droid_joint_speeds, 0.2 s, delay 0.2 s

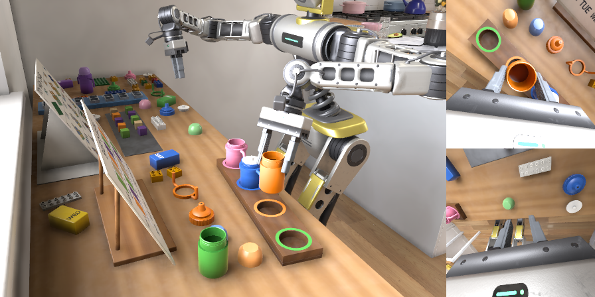R joints 73 65 -59 107 100 -102 41, 399 -276 192, -7 22 -97, 3 -97 -22, 34. L joints 94 87 -97 128 66 -79 70, 391 386 138, 36 19 -91, 45 -89 0, 56. Torso joints 388. Base. Camera 821 1077 543, -37 -83 -42, -92 40 1

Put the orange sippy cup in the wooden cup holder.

[0.00, 0.00, 0.00, 0.00, 0.00, 0.00, 0.00, 0.69, 0.00, 0.01, 0.00, 0.00, 0.00, 0.01, -0.01, 0.58, 0.000, 0.000, 0.000, 0.00]
